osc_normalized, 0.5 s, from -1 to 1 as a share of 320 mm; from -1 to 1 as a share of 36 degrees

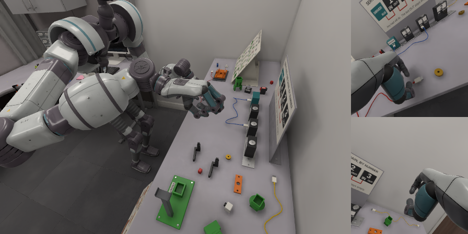R 741 -359 1119, 57 -9 -81, 81 -11 58, 7, tips 24 39 133, 26 78 135, 9 54 93. L 569 132 790, 2 0 -100, -100 -7 -2, 7, tips 24 -39 133, 26 -78 135, 9 -54 93. Base. Camera 814 -751 1483, -34 66 -67, 92 37 -11

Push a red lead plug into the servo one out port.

[0.000, 0.000, 0.000, 0.000, 0.000, 0.000, 0.88, 0.000, 0.000, 0.000, 0.000, 0.000, 0.000, 0.000, 0.000, 0.000, 0.000, 0.001, -0.003, 0.000, 0.000, 0.000, 0.88, 0.000, 0.000, 0.000, 0.000, 0.000, 0.000, 0.000, 0.000, 0.000, 0.000, 0.000, 0.000]
